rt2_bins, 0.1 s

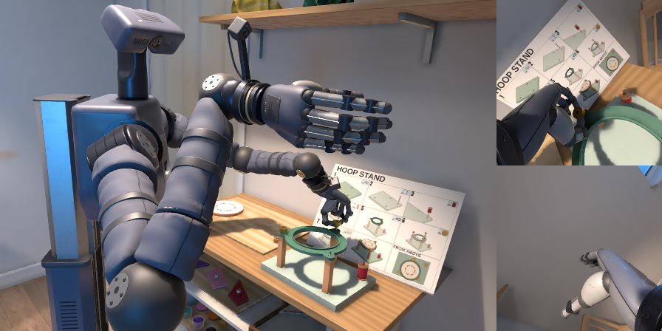R 428 -469 555, 99 -13 0, -13 -99 -7, 96, tips 15 -12 123, 21 106 124, 4 106 125, -13 107 122, -28 104 102. L 613 70 140, 2 -1 -100, -94 -34 -2, 10, tips 17 -29 107, 18 -63 108, 7 -45 63, -10 -43 56, -22 -42 51. Base. Camera 227 -932 600, 11 96 -26, 99 -10 4

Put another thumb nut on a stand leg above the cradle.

0 128 128 128 128 128 128 0 128 128 128 128 128 128 128 128 128 128 128 128 128 128 128 128 128 126 128 128 128 255 128 128 128 128 128 128 128 128 128 128 128 128 128 128 128 128 128 128
